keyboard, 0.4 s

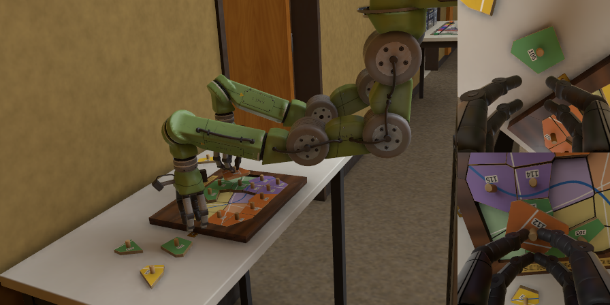R -52 575 1535, 0 100 1, -57 1 -82, 7, tips 18 -12 147, 18 11 147, -18 6 146, -18 -6 146. L -146 588 1190, 1 100 1, -34 0 94, 30, tips 18 23 146, 18 -24 146, -18 -23 146, -18 23 147. Base. Camera 657, -3 32 95, 100 10 0

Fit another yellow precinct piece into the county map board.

R> a7 f4 s125 q29 x7 L> a59 f3 s95 e8
